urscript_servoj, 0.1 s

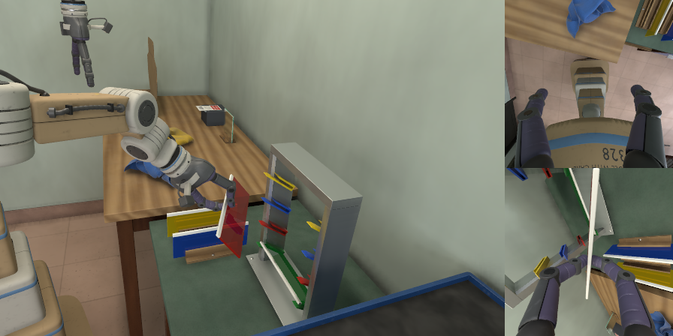R joints 117 75 -122 109 -47 -26 -25, 500 -496 171, 68 -15 -72, -53 58 -62, 0, tips 0 -7 144, 0 8 145. L joints 154 -15 -126 77 -42 69 -77, 347 0 354, 0 0 -100, 0 -100 0, 126, tips 0 75 146, 0 -74 147. Torso joints 491. Base. Camera 142 -1013 574, 56 70 -44, 80 -60 8
servoj([2.0355, 1.3008, -2.1345, 1.8956, -0.8267, -0.4600, -0.4391]) # right
rq_move(255) # right
set_thumb([0.000, -0.007, 0.144]) # right
set_index([0.000, 0.008, 0.145]) # right
servoj([2.6848, -0.2606, -2.2030, 1.3504, -0.7400, 1.2107, -1.3360]) # left
rq_move(0) # left
set_thumb([0.000, 0.075, 0.146]) # left
set_index([0.000, -0.074, 0.147]) # left
set_torso([0.491])
set_base([0.000, 0.000, 0.0000])

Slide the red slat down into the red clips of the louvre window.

servoj([2.0210, 1.4430, -2.1437, 1.8717, -0.6689, -0.4060, -0.7900]) # right
set_thumb([0.000, 0.020, 0.128]) # right
set_index([0.000, -0.029, 0.118]) # right
set_base([0.000, 0.000, 0.0003])
